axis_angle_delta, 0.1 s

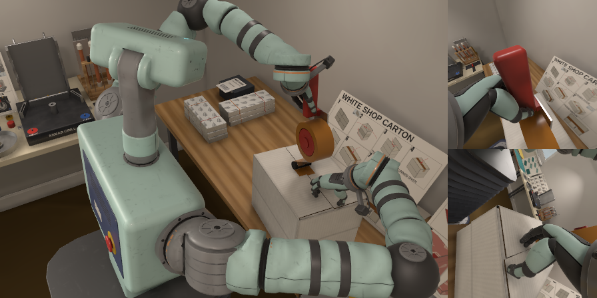R 465 -95 226, 22 14 -97, -45 89 3, 49, tips 11 10 104, 17 72 105, 3 72 105. L 490 52 415, 49 -29 -83, -14 -96 25, 16, tips 12 -24 104, 17 -52 105, 4 -53 105. Base. Camera -132 -599 997, 38 67 -64, 87 -49 0

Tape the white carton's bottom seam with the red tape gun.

right position: 0.2 -0.1 -0.4; rotation: 0.12 0.85 0.50 0.3; gripper: 5.1; thumb: 0.1 -0.2 0.0; index: 0.1 0.0 0.0; middle: 0.0 0.0 0.0
left position: 0.1 0.0 0.0; rotation: -0.34 0.94 0.02 0.3; gripper: 0.1; thumb: 0.6 -3.4 -1.6; index: -0.1 2.0 -0.9; middle: 0.0 1.2 -0.5
base: 0.0 0.0 0.0
